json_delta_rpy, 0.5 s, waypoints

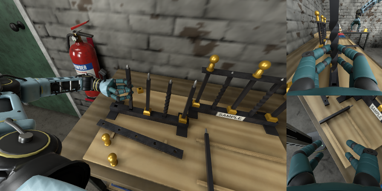R 358 -284 194, 12 56 -82, 98 -21 0, 59, tips 18 -38 131, 19 37 131, -19 38 131, -19 -38 131. L 444 336 169, 30 -96 0, -95 -30 -1, 11, tips 19 13 131, 19 -14 131, -19 -14 130, -19 13 130. Base. Head 34 44. Camera 121 47 552, 60 40 -69, 55 -83 0

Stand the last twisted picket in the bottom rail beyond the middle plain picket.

{"right": {"position": {"x": -0.1, "y": 0.1, "z": 0.0}, "rotation": {"roll": 0.1, "pitch": 0.0, "yaw": 0.0}, "thumb": {"thumb_x": 0.0, "thumb_y": -0.5, "thumb_z": 0.2}, "index": {"index_x": 0.0, "index_y": 0.3, "index_z": 0.0}, "middle": {"middle_x": 0.0, "middle_y": 0.5, "middle_z": 0.1}, "ring": {"ring_x": 0.0, "ring_y": -0.1, "ring_z": 0.0}}, "left": {"position": {"x": -0.2, "y": 1.5, "z": -12.4}, "rotation": {"roll": 0.0, "pitch": 0.1, "yaw": -0.2}, "grip": 0.00, "thumb": {"thumb_x": 0.1, "thumb_y": -24.5, "thumb_z": -12.4}, "index": {"index_x": 0.0, "index_y": 38.0, "index_z": -26.0}, "middle": {"middle_x": 0.0, "middle_y": 36.0, "middle_z": -24.0}, "ring": {"ring_x": 0.0, "ring_y": -35.4, "ring_z": -23.2}}}
